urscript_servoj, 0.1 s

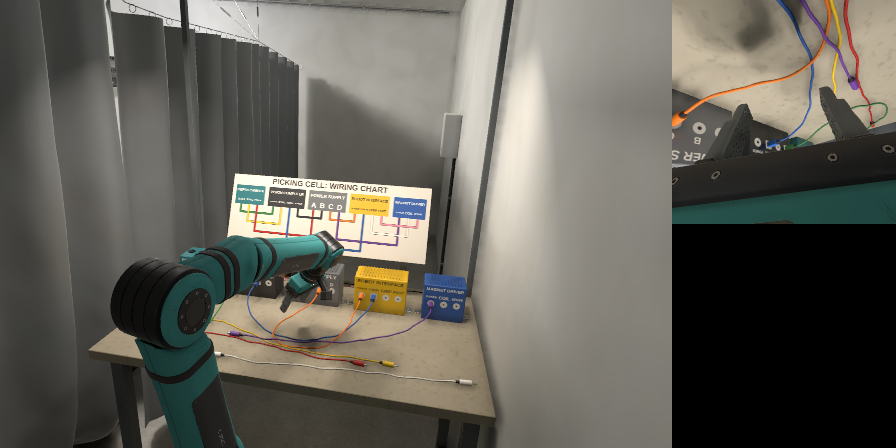R joints 25 -17 123 31 71 -88, 497 -85 105, 30 39 -87, -80 60 -1, 74. Base. Camera -642 -194 721, 95 -1 -31, 0 -100 3
servoj([0.4357, -0.3041, 2.1411, 0.5344, 1.2313, -1.5281])
rq_move(84)
set_base([0.000, 0.000, 0.0000])

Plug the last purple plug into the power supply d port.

servoj([0.2971, -0.3314, 2.1652, 0.5441, 1.2680, -1.5717])
